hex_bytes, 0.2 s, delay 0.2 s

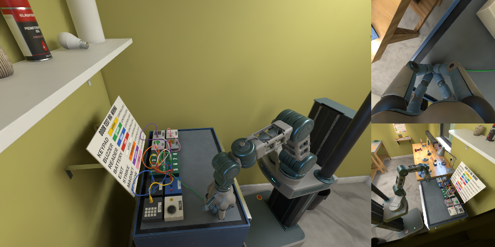R 124 681 379, 0 100 0, 0 0 100, 6, tips 0 -12 157, 13 0 157, 0 13 157, -13 0 157. Base. Camera 1676, -1 55 83, 100 1 0

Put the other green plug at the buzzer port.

80980D7068138227E3FFF80081A7E67E58007DC8007DA7E78278007E7800800800
